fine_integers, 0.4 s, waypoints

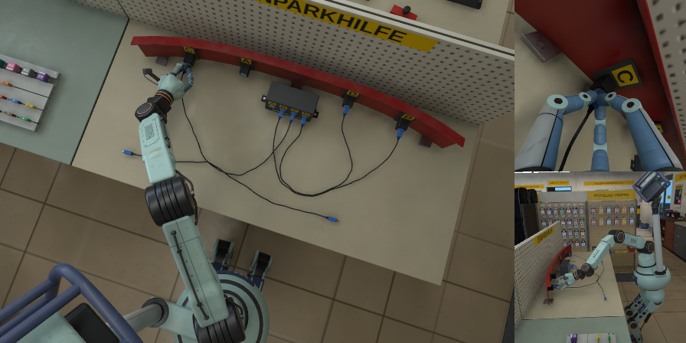R 694 387 63, 89 -2 -45, 20 -88 44, 4, tips 0 -13 145, 2 1 144, -12 7 145. Base. Camera 275 -9 1193, 13 4 -99, 30 -95 0
69375,38702,6312,23879,5954,14596,354,0,-1348,14465,215,74,14393,-1181,666,14458,0,0,0

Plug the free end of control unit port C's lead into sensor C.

70103,38610,6015,23865,5940,14624,913,0,452,13465,-1784,-1027,12694,1120,-634,12857,25,3,-3
